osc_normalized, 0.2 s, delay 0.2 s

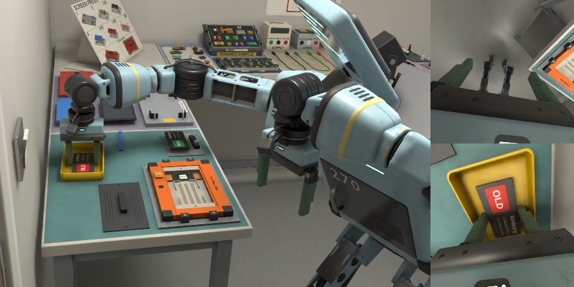R 584 -568 18, 0 0 -100, 90 -44 0, 58. L 431 34 192, 0 0 -100, 0 -100 0, 110. Base. Camera 1082 621 713, -56 -70 -44, -80 59 8

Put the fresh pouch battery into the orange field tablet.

[0.000, 0.001, 0.012, 0.000, 0.000, 0.000, -0.32, 0.000, 0.000, 0.000, 0.000, 0.000, 0.000, -1.00, 0.000, 0.000, 0.000]
